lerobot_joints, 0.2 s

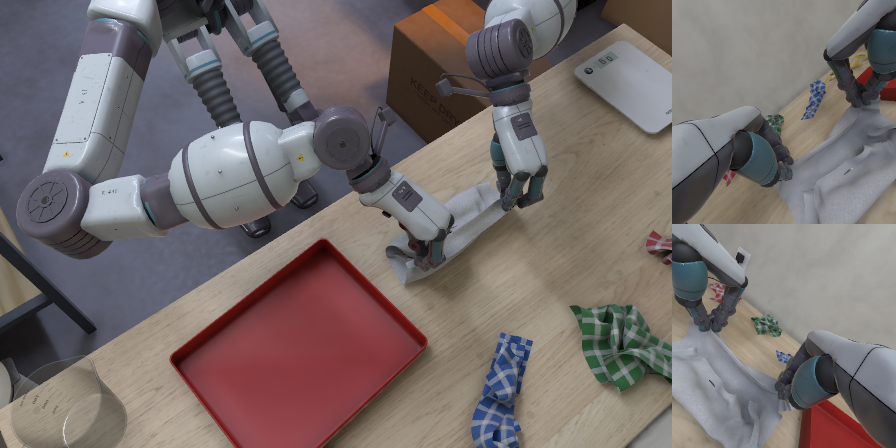R joints 112 46 -67 117 46 -74 54, 793 -92 935, 22 6 -97, 94 24 23, 0, tips 19 54 152, 30 62 155, 4 59 154. L joints 112 46 -67 116 46 -74 54, 798 96 933, 23 -5 -97, -95 23 -23, 0, tips 20 -47 154, 30 -63 155, 6 -60 154. Torso joints 278. Base. Camera 1069 -467 1790, -41 29 -87, 58 82 0
{"right_j1.pos": 111.8, "right_j2.pos": 46.2, "right_j3.pos": -67.1, "right_j4.pos": 116.6, "right_j5.pos": 46.5, "right_j6.pos": -74.4, "right_j7.pos": 53.8, "right_grip.pos": 0, "right_thumb_x.pos": 19.2, "right_thumb_y.pos": 53.8, "right_thumb_z.pos": 152.2, "right_index_x.pos": 29.7, "right_index_y.pos": 62.0, "right_index_z.pos": 154.7, "right_middle_x.pos": 4.5, "right_middle_y.pos": 58.8, "right_middle_z.pos": 154.1, "left_j1.pos": 111.6, "left_j2.pos": 46.3, "left_j3.pos": -67.0, "left_j4.pos": 116.1, "left_j5.pos": 45.9, "left_j6.pos": -74.4, "left_j7.pos": 53.8, "left_grip.pos": 0, "left_thumb_x.pos": 20.4, "left_thumb_y.pos": -46.6, "left_thumb_z.pos": 154.5, "left_index_x.pos": 30.0, "left_index_y.pos": -63.0, "left_index_z.pos": 154.9, "left_middle_x.pos": 6.4, "left_middle_y.pos": -59.6, "left_middle_z.pos": 153.6, "t1.pos": 278.0, "forward.pos": 0.0, "left.pos": 0.0, "turn_left.pos": 0.0}

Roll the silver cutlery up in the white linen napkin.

{"right_j1.pos": 110.4, "right_j2.pos": 48.0, "right_j3.pos": -66.5, "right_j4.pos": 120.7, "right_j5.pos": 43.6, "right_j6.pos": -74.1, "right_j7.pos": 56.3, "right_grip.pos": 0, "right_thumb_x.pos": 26.1, "right_thumb_y.pos": 84.9, "right_thumb_z.pos": 137.3, "right_index_x.pos": 28.4, "right_index_y.pos": 37.9, "right_index_z.pos": 143.3, "right_middle_x.pos": 6.7, "right_middle_y.pos": 49.7, "right_middle_z.pos": 148.6, "left_j1.pos": 110.5, "left_j2.pos": 48.0, "left_j3.pos": -66.7, "left_j4.pos": 120.3, "left_j5.pos": 42.6, "left_j6.pos": -74.1, "left_j7.pos": 56.5, "left_grip.pos": 0, "left_thumb_x.pos": 25.8, "left_thumb_y.pos": -86.1, "left_thumb_z.pos": 136.6, "left_index_x.pos": 28.2, "left_index_y.pos": -38.8, "left_index_z.pos": 143.1, "left_middle_x.pos": 7.0, "left_middle_y.pos": -49.6, "left_middle_z.pos": 147.7, "t1.pos": 277.9, "forward.pos": 0.0, "left.pos": 0.0, "turn_left.pos": 0.0}
